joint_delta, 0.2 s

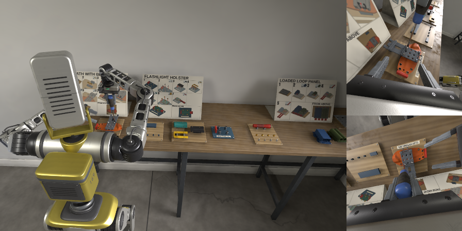R joints 103 7 -85 65 -81 101 -122, 500 -8 190, 0 0 -100, -2 100 0, 29. L joints 45 49 -43 105 -84 60 -37, 477 104 87, 23 -79 -57, -96 -28 0, 80. Torso joints 382. Base. Camera -571 -389 916, 80 0 -60, 3 -100 4

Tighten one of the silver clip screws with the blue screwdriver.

R496501498503498496501491
